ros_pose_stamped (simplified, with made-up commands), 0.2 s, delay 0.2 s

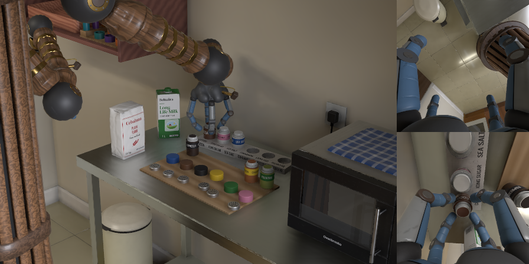R 792 -165 63, 1 0 -100, -59 81 0, 52, tips 0 -36 178, 36 0 178, 0 36 178, -36 0 178. L 439 271 162, 0 0 -100, 0 -100 0, 195, tips 0 110 179, 110 0 179, 0 -110 179, -110 0 179. Camera -1085 -1247 988, 79 47 -40, 52 -86 0
right_pose: {position: {x: 0.7924, y: -0.1650, z: 0.0628}, orientation: {x: -0.312, y: 0.950, z: -0.002, w: 0.003}}
right_gripper: {position: 0.0519}
right_thumb: {thumb_x: 0.0000, thumb_y: -0.0359, thumb_z: 0.1785}
right_index: {index_x: 0.0360, index_y: -0.0003, index_z: 0.1784}
right_middle: {middle_x: 0.0003, middle_y: 0.0357, middle_z: 0.1784}
right_ring: {ring_x: -0.0358, ring_y: -0.0002, ring_z: 0.1782}
left_pose: {position: {x: 0.4395, y: 0.2707, z: 0.1623}, orientation: {x: 1.000, y: 0.000, z: -0.001, w: 0.001}}
left_gripper: {position: 0.1954}
left_thumb: {thumb_x: 0.0000, thumb_y: 0.1098, thumb_z: 0.1788}
left_index: {index_x: 0.1098, index_y: 0.0000, index_z: 0.1788}
left_middle: {middle_x: 0.0000, middle_y: -0.1098, middle_z: 0.1788}
left_ring: {ring_x: -0.1098, ring_y: 0.0000, ring_z: 0.1788}

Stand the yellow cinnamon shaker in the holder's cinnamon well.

right_pose: {position: {x: 0.7634, y: -0.2036, z: 0.1117}, orientation: {x: -0.312, y: 0.950, z: -0.001, w: 0.002}}
right_gripper: {position: 0.0534}
right_thumb: {thumb_x: 0.0000, thumb_y: -0.0360, thumb_z: 0.1785}
right_index: {index_x: 0.0356, index_y: -0.0003, index_z: 0.1784}
right_middle: {middle_x: 0.0003, middle_y: 0.0365, middle_z: 0.1793}
right_ring: {ring_x: -0.0360, ring_y: -0.0002, ring_z: 0.1791}
left_pose: {position: {x: 0.4395, y: 0.2708, z: 0.1622}, orientation: {x: 1.000, y: 0.000, z: -0.001, w: 0.001}}
